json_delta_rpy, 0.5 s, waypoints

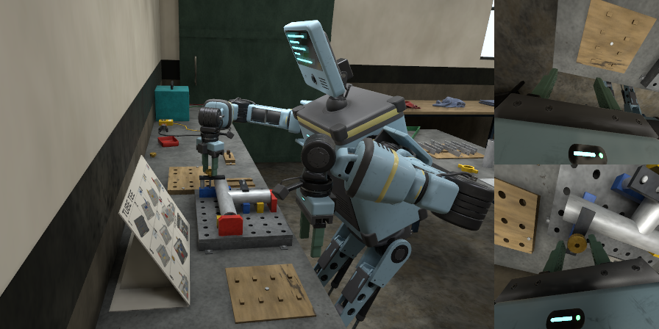R 490 -206 148, 0 0 -100, -46 89 0, 45. L 390 467 215, 0 0 -100, -11 -99 0, 69. Base. Camera 742 1139 649, -27 -91 -33, -96 27 4

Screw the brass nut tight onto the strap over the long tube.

{"right": {"position": {"x": 0.1, "y": 0.2, "z": 0.0}, "rotation": {"roll": 0.0, "pitch": 0.0, "yaw": 21.2}}, "left": {"position": {"x": -0.1, "y": 0.0, "z": 0.0}}, "base": {"forward": 0.0, "left": -0.1, "turn_left": 0.0}}
